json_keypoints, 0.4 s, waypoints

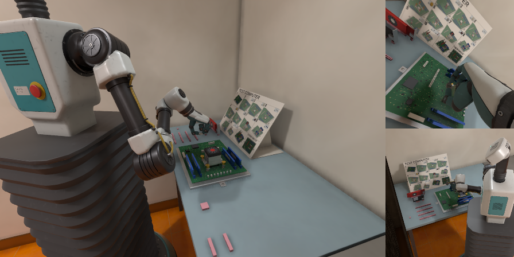R 292 -381 137, 0 0 -100, 48 -88 0, 7, tips 18 31 106, 18 61 108, 6 44 65, -10 42 58, -22 41 52. Base. Camera -446 -550 510, 88 25 -41, 25 -97 -6
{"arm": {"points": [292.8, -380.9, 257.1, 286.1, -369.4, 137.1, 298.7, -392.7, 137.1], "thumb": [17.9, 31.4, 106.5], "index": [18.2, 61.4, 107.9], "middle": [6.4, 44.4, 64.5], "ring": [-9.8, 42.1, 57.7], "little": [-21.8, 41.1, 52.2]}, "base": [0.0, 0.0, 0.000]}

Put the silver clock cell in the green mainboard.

{"arm": {"points": [291.1, -380.5, 257.2, 286.2, -371.8, 137.2, 295.7, -389.4, 137.2], "thumb": [18.5, 35.0, 104.5], "index": [19.1, 56.4, 105.8], "middle": [6.5, 44.5, 64.5], "ring": [-10.0, 41.5, 58.3], "little": [-21.5, 41.2, 52.1]}, "base": [31.0, 23.5, 0.082]}
